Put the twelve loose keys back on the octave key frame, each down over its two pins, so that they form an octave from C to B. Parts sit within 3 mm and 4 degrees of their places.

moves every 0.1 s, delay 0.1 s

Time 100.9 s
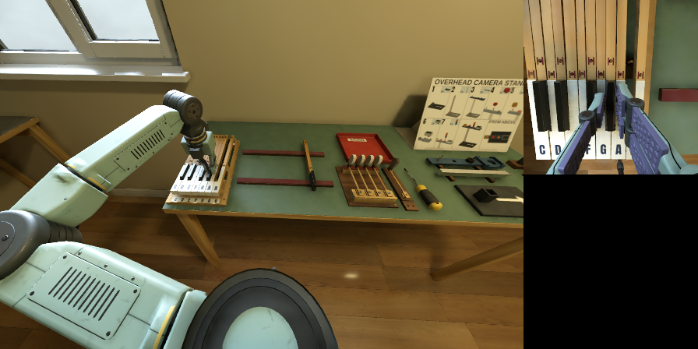C547 R452611364502599516600499495015e413564273

R500494500
R502487500
R507479500
R517477499
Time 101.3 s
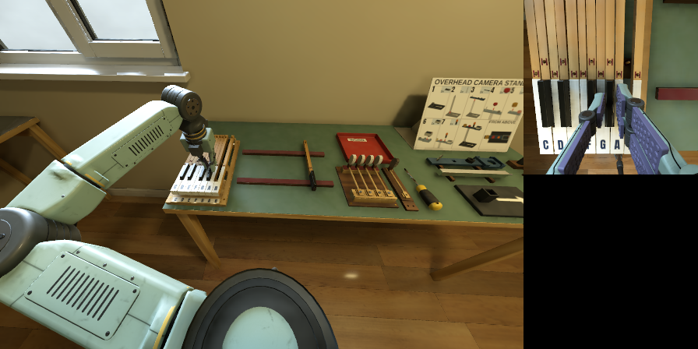C547 R454605364502599516600499495015e414561274

R532481499e507490514
R545487498
R549493498
R550496497
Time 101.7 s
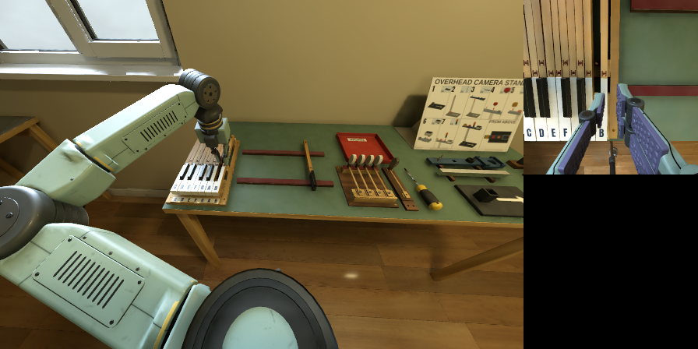C547 R471599363502599516600499495015e418556281

R552499497
R551500498500500500500
R550500498
R551500497500501500500
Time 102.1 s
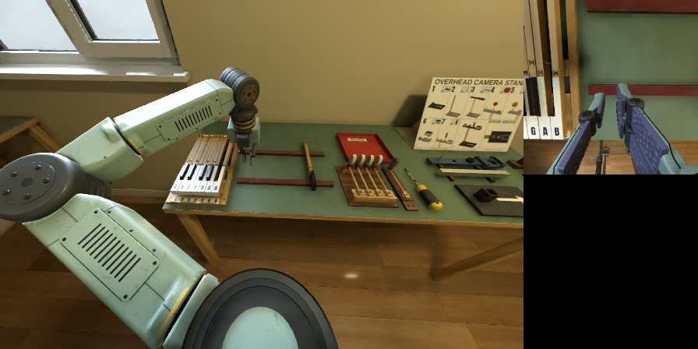C547 R494598362501599516600499495015e426551293

R552500497
R550500497
R551500497
R551501498e531495529
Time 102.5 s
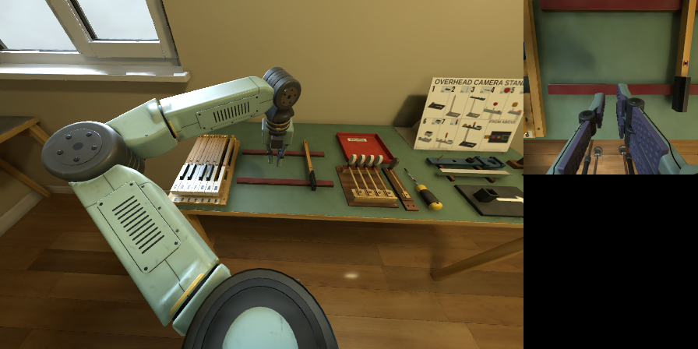C547 R516599360501599516600500495015e438547306

R552501498e534496529
R551505497e535496527
R548510497501500500500e534506528
R542515498e531519528
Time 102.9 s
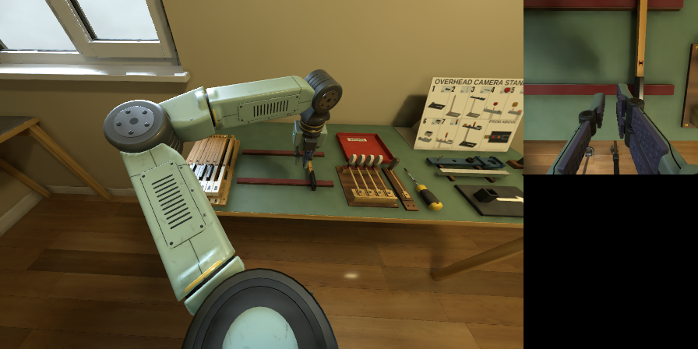C547 R538601359501599517600500495015e453546318

R531520499e523520521
R518520499
R508515499
R502510500
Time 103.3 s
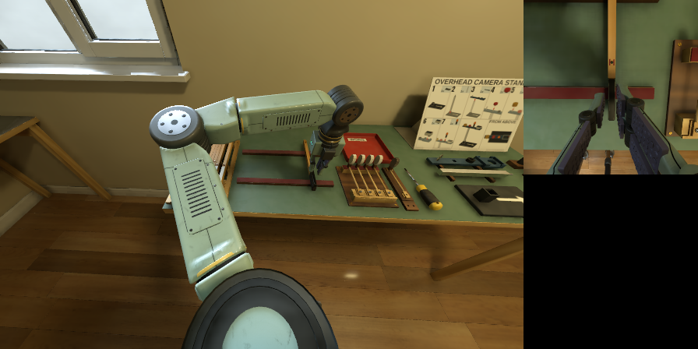C547 R547609358500599517600500495015e460552324

R500504500
R500501500
hold
hold
R500503500
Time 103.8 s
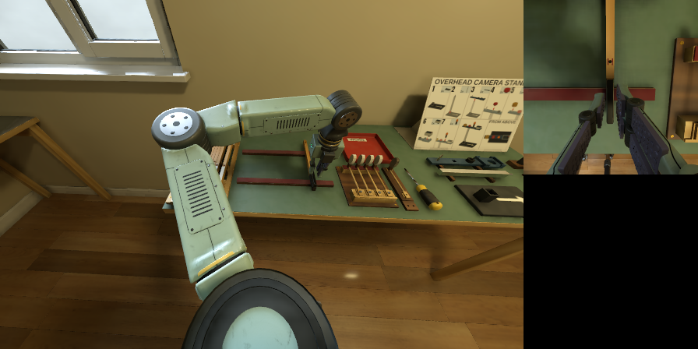C547 R548610359501599517600500495015e460553325

R500506501
R500509501
R500511500
R500509499
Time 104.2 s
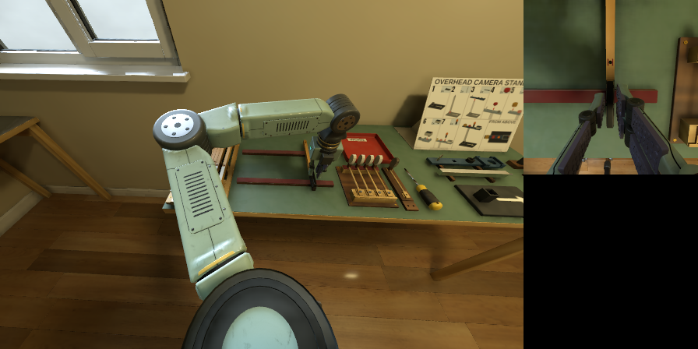C547 R548614359501599517600500495015e460555325

R500504500
hold
hold
R500500500500500500485
hold
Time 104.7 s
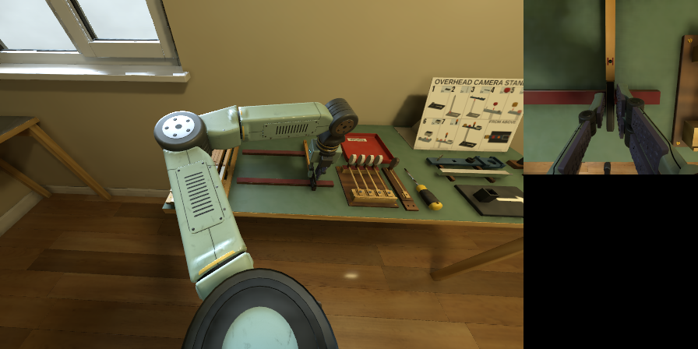C547 R548615359501599517600500495015e460555325

hold
hold
hold
hold
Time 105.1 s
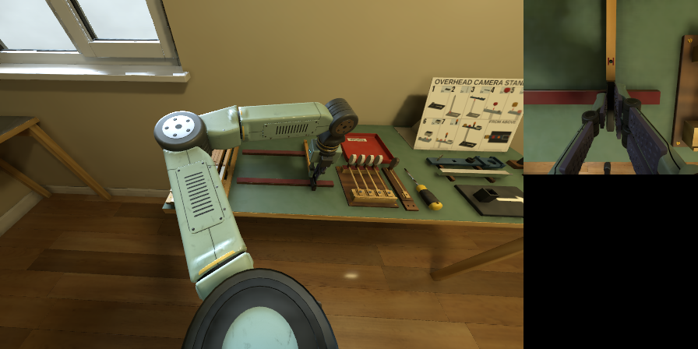C547 R548615359501599517600500495009e460555325

hold
R500495500
R500489500
R500481500
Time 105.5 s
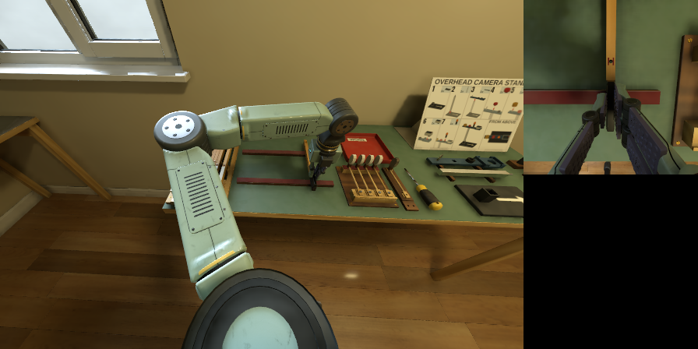C547 R548613359501599517600500495009e460554325

R499475500
R492472500
R484470501
R469475502
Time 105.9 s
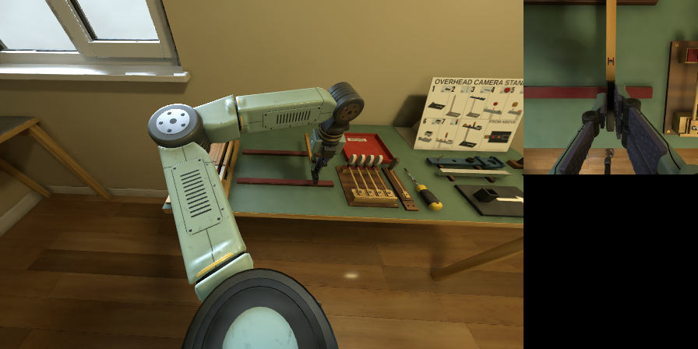C547 R545602359501599517600500495009e457549322

R458482502
R451489502
R450495502
R449499502500500500500e465510473
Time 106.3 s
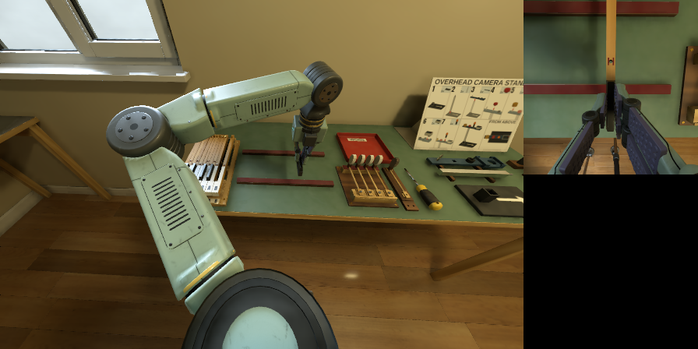C547 R527595360501598517600499495009e442549311

R448500503e466513472
R449500503e470511472
R447500502501499500500e472509469
R449500502e475511470
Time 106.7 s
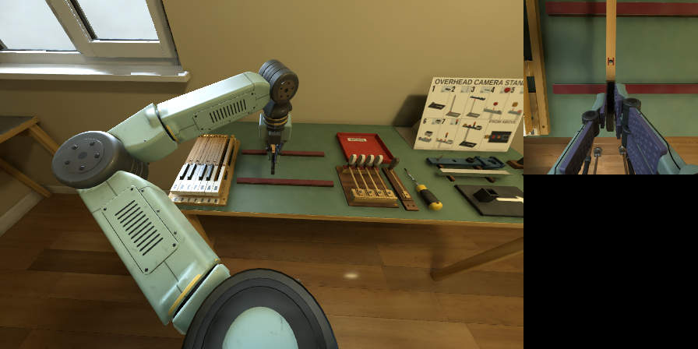C547 R504595361502598517600499495009e428554298

R448500503
R449500503
R449501502
R450504502
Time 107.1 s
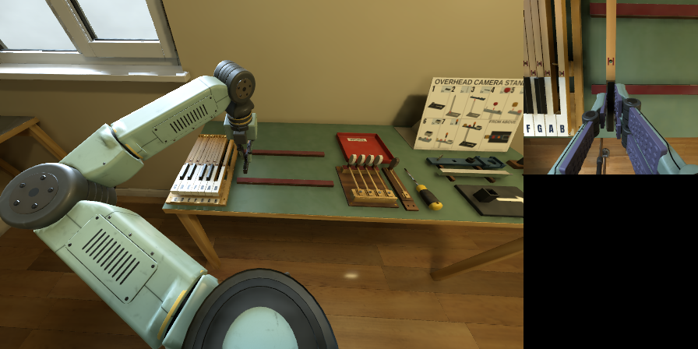C547 R481595362503598518600498495009e419559285

R452508502
R460512502
R472515501
R484514501
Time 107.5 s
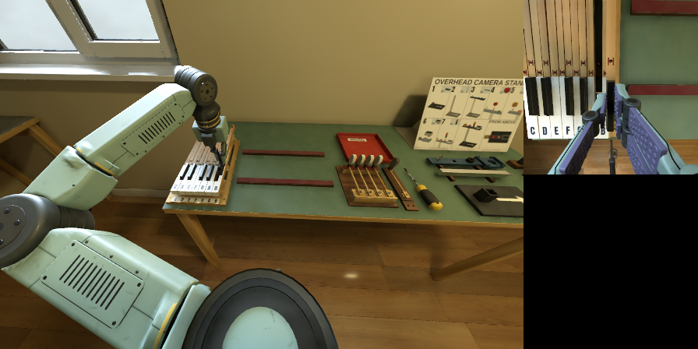C547 R462599363503598518600498495009e415564277

R495510500
R500506500
hold
hold
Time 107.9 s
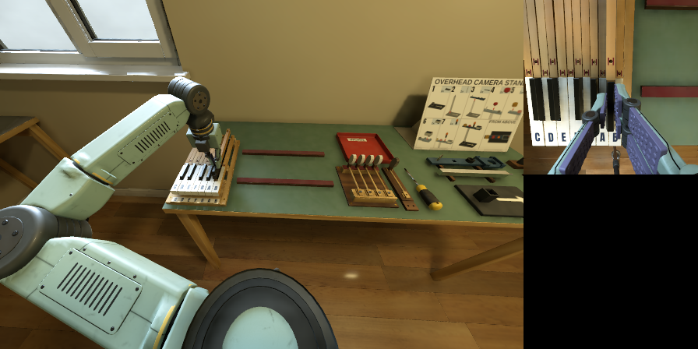C547 R459603363502598518600499495009e414565276

hold
R500501500
R500503501
R500504501
R501504500
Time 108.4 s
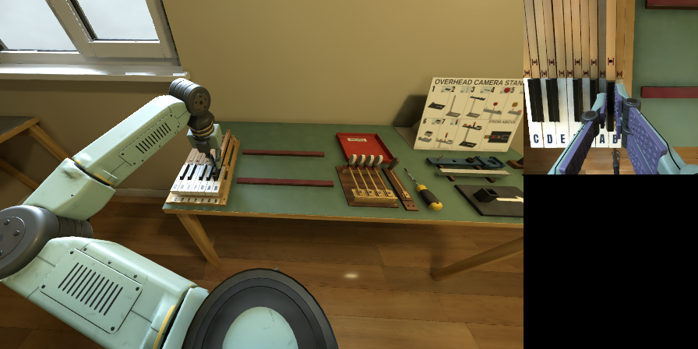C547 R459604364502598518600499495009e414566276

R501504500
R500505499502500500500
R500505499
R499505499502500500500
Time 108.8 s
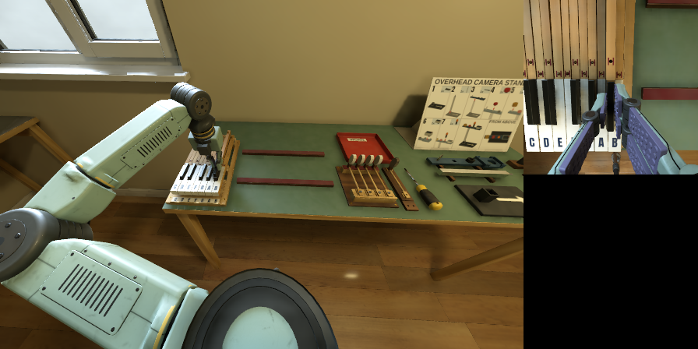C547 R459606363502598520600499495009e413567275

R500505500
R500505500
R500505500499500500500
R500505501498500500500
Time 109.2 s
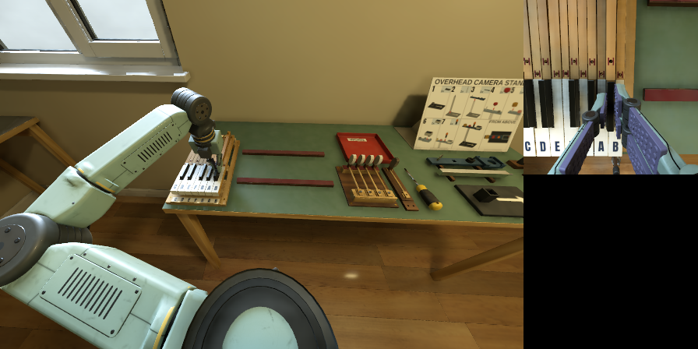C547 R459609363502598520600499495009e413569275

R500505501498500500500
R500504501498500500500
R500503501498500500500
hold
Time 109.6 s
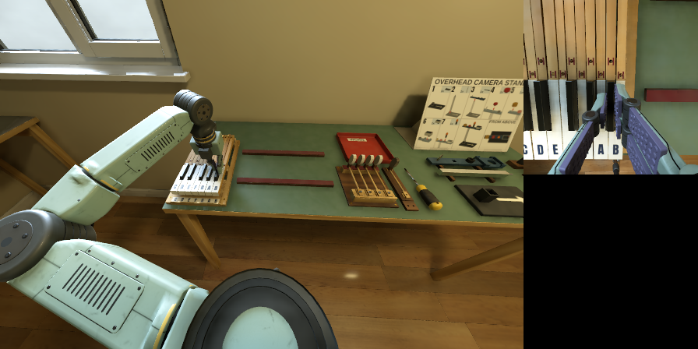C547 R459611364502599517600499495009e414569277

hold
hold
R500500500500500500510
R500500500500500500504
hold
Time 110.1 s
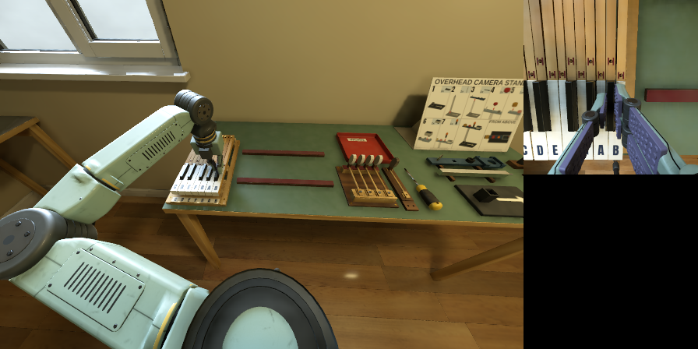C547 R459611364502599517600499495013e414569277

hold
R500497500
R500492500
R500484500501500500540
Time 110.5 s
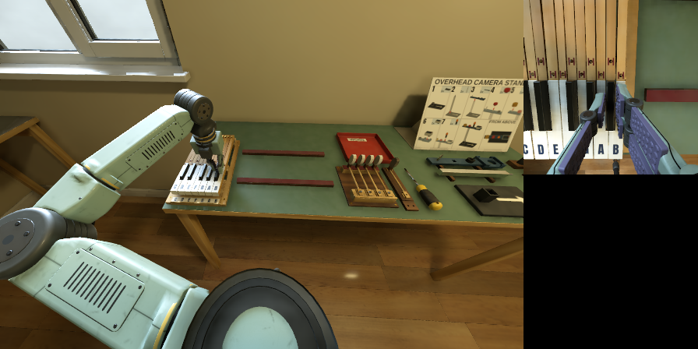C547 R459609364502599517600499495013e414568277

R498475501502500500540
R494470502506500500540e499493494
R491470503511500500540
R489473504514500500540
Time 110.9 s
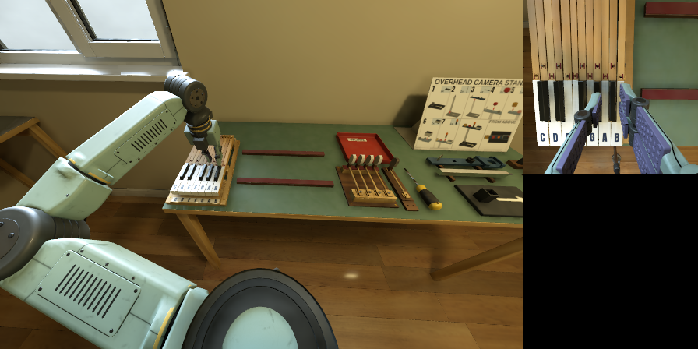C547 R457597365502597526600499495032e413565274

R488478505515500500540
R488481505515500499540
R488482505515500499540
R488483505515500500540
